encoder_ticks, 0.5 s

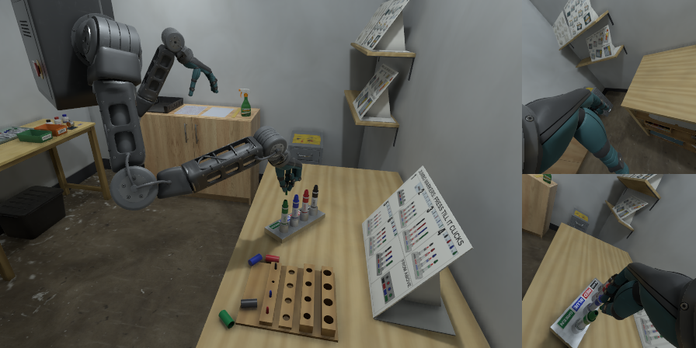R joints -14 22 24 111 41 -67 -24, 442 -437 197, 6 0 -100, 98 17 6, 0, tips 15 40 124, 24 55 125, 7 53 125, -10 40 63. L joints 20 -7 -27 128 -15 -115 18, 454 70 421, 0 0 -100, -100 0 0, 96, tips 15 12 123, 21 -106 124, 4 -106 125, -13 -107 122. Torso joints 568. Camera -189 -1026 669, 59 67 -44, 76 -65 2
1887,2293,2316,3310,2517,1287,1773,0,15,40,124,24,55,125,7,53,125,-10,40,63,2273,1966,1740,3509,1872,738,2250,96,15,12,123,21,-106,124,4,-106,125,-13,-107,122,568

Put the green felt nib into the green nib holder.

1891,2295,2301,3296,2492,1285,1783,0,15,43,124,23,53,125,7,52,125,-10,40,64,2273,1966,1740,3509,1872,738,2250,96,15,12,123,21,-106,124,4,-106,125,-13,-107,122,568
